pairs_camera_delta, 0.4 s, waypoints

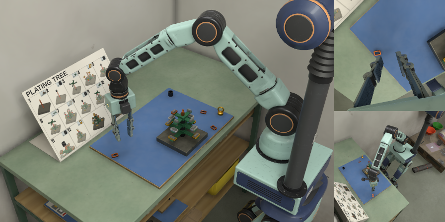R -163 84 1596, 2 79 61, 87 -32 38, 38. Base. Camera 1156, 0 -79 -61

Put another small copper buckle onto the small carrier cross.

position x=-38 y=+47 z=+11 rotation rx=-0.1 ry=+2.5 rz=+3.2 | base forward=+0 left=+0 turn_left=+0.0
